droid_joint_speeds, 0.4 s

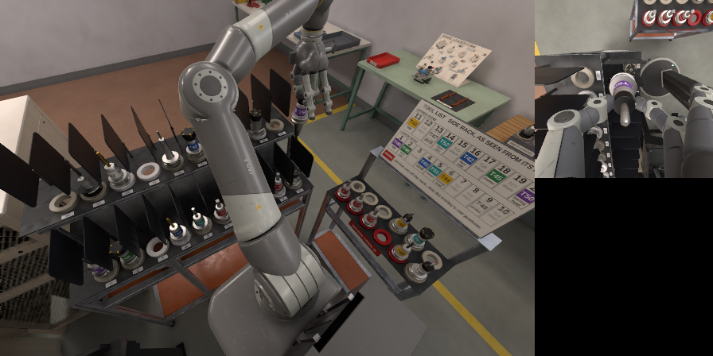R joints 1 51 -93 76 -83 -126 -24, 437 -422 1430, -1 0 -100, -97 25 1, 26, tips 0 -26 175, 30 108 170, 0 24 178, -30 104 173. Torso joints 980. Base. Head -40 52. Camera -1 108 1842, 47 -40 -79, -64 -77 0

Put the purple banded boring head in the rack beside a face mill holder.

[0.35, 0.08, 0.51, -0.86, 0.19, -0.19, 0.63, 0.92, 0.000, 0.000, 0.000, 0.000, 0.000, 0.000, 0.000, 0.000, 0.000, 0.000, 0.000, 0.000, 0.002, 0.000, 0.000, 0.000, 0.00, 0.00]
